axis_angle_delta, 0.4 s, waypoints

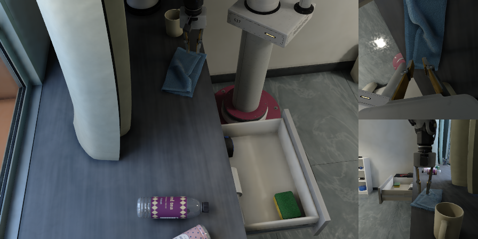R 494 -48 215, 1 0 -100, 59 -81 1, 28. Camera 1349 604 1179, -45 -39 -80, -62 78 -3

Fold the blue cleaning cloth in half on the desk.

position: -2.6 0.3 0.6; rotation: 0.01 0.12 0.99 4.0
